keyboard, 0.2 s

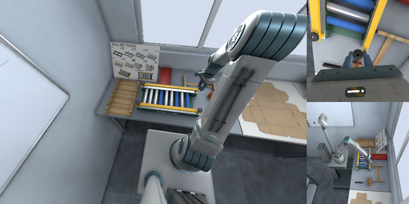R 346 579 481, 1 100 -1, -22 1 98, 30. Base. Camera 732, 0 85 52, 100 0 0

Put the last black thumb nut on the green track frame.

> a8 f3 w15 q7 x30
